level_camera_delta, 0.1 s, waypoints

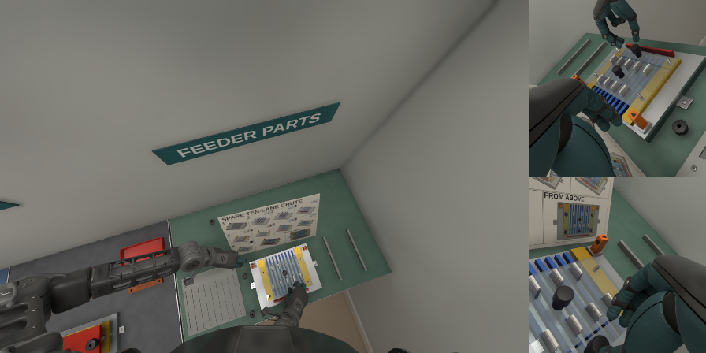R 119 901 -169, 0 100 3, 72 -2 70, 28, tips 15 25 124, 24 68 125, 7 69 125, -10 40 66. L -144 857 -49, 0 100 1, -99 0 11, 81, tips 15 0 125, 24 -94 127, 6 -98 126, -10 -40 66. Base. Head 0 69. Camera 992, 0 93 36, 100 0 0

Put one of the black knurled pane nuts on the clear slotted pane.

R591481539499500500499t500500500i500501500m500500500r500500500 L523516478500528500467t500481500i500513499m500519500r500499500 B500500500 E500499
